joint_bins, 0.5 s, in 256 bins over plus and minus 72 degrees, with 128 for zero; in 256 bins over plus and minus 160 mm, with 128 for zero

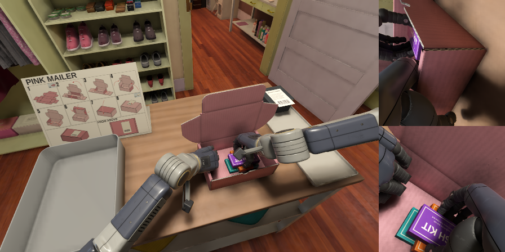R joints 25 93 -104 111 49 -71 95, 460 -31 51, 0 5 -100, 100 6 0, 47, tips 16 15 124, 21 77 126, 4 76 126, -13 76 121, -27 73 110. L joints 60 56 -92 112 56 -53 -54, 483 105 26, 61 7 -79, -1 100 8, 32, tips 16 -24 124, 21 -71 125, 4 -70 125, -12 -71 122, -27 -73 109. Torso joints 509. Base. Camera 154 183 584, 68 -8 -73, -18 -98 -5

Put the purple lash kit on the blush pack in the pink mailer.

134 133 136 131 137 128 123 148 128 124 128 128 133 128 128 132 128 128 133 128 128 135 128 129 127 127 130 125 127 131 46 127 123 128 128 133 128 128 135 128 127 135 128 128 135 128 128 128 128 128
